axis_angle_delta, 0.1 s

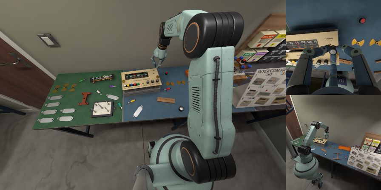R 598 43 184, 0 9 -100, -52 -85 -8, 16, tips 0 -17 146, 14 8 145, -13 8 145. Base. Head -5 60. Camera 35 204 713, 50 -4 -87, -9 -100 0

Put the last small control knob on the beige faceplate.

position: -4.6 4.8 0.2; rotation: -0.08 0.09 0.99 6.0; gripper: 0.1; thumb: 0.0 1.2 -0.6; index: -1.5 -0.9 -0.9; middle: 1.5 -0.9 -0.9
base: 0.0 0.0 0.0
head: -0.2 -0.2
